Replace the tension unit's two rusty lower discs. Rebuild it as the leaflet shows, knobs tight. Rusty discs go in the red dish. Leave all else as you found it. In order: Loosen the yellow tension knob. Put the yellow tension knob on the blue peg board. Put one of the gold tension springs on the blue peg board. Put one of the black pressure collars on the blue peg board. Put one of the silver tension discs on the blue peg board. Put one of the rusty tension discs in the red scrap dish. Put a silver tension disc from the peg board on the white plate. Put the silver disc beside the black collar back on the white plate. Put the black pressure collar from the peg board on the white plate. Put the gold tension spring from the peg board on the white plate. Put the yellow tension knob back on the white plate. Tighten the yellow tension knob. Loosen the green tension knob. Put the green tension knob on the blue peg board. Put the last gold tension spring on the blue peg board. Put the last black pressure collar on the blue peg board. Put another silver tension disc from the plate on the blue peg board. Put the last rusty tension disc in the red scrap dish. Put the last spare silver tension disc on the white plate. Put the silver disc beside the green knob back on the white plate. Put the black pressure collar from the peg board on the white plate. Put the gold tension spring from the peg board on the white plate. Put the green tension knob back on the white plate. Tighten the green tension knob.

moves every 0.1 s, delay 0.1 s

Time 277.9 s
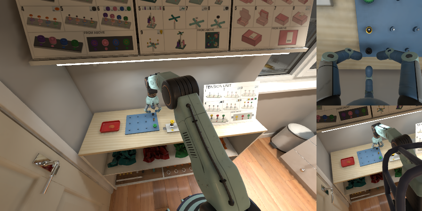C541 R490651406500600500407500538037t500474632i523513632m477513632e517553331 E475542

R500508500
hold
R500501500
hold
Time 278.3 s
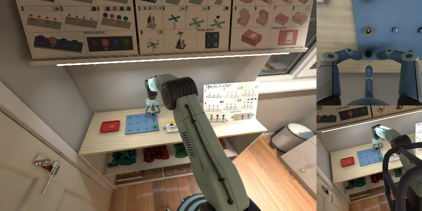C541 R490654406500600500407500538037t500474632i523513632m477513632e516555332 E475542

hold
hold
R501503500t500501500i499499499m501500500
R501507501t500503499i496497498m504498498
R501510501500500499500t500501500i499499500m501500500
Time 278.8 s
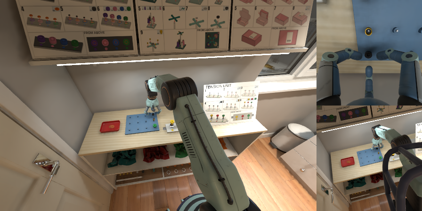C541 R490656406500600500407499538034t500475632i522512632m478512632e516555332 E475542

R501511500t500502500i497498499m503498499
R500510500t500499501i500500501m500500501
R500507500t500502499i497499499m503499499
Rt500501500i499500500m500500501
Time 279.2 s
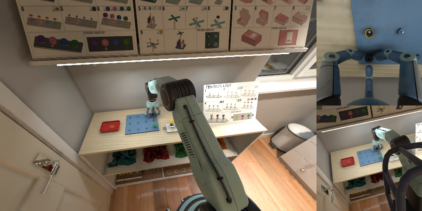C541 R490660406500600500407500538031t500476632i520511632m480511631e516558333 E475542

R500501500t500503499i497498499m503498499
Rt500500501i501501501m499500501
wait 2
Rt500504501i497498501m504498501
hold
